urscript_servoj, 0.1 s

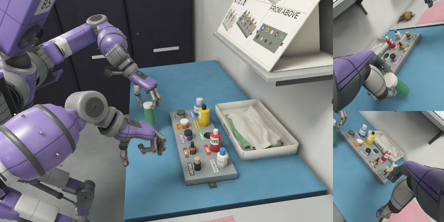R joints 119 83 -78 129 -102 64 -151, 459 -267 163, 0 -1 -100, 94 34 0, 80, tips 15 -1 124, 24 94 125, 6 94 125, -10 41 66. L joints 139 46 -109 126 61 -54 62, 489 57 132, 5 -3 -100, -86 50 -5, 33, tips 15 -20 124, 24 -69 125, 6 -68 125, -10 -43 56. Torso joints 353. Base. Camera 501 -762 597, 6 85 -52, 99 -12 -8
servoj([2.0766, 1.4513, -1.3646, 2.2430, -1.7796, 1.1233, -2.6382]) # right
rq_move(43) # right
set_thumb([0.015, -0.001, 0.124]) # right
set_index([0.024, 0.094, 0.125]) # right
set_middle([0.006, 0.094, 0.125]) # right
set_ring([-0.010, 0.041, 0.066]) # right
servoj([2.4306, 0.7996, -1.9001, 2.1982, 1.0602, -0.9452, 1.0891]) # left
rq_move(167) # left
set_thumb([0.015, -0.020, 0.124]) # left
set_index([0.024, -0.069, 0.125]) # left
set_middle([0.006, -0.068, 0.125]) # left
set_ring([-0.010, -0.043, 0.056]) # left
set_torso([0.353])
set_base([0.000, 0.000, 0.0000])

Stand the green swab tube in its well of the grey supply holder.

servoj([2.0758, 1.4511, -1.3655, 2.2425, -1.7804, 1.1227, -2.6384]) # right
set_ring([-0.010, 0.041, 0.065]) # right
servoj([2.4473, 0.7324, -1.8678, 2.1099, 1.1329, -0.9538, 1.0570]) # left
rq_move(206) # left
set_thumb([0.017, -0.034, 0.121]) # left
set_index([0.023, -0.062, 0.124]) # left
set_middle([0.006, -0.062, 0.123]) # left
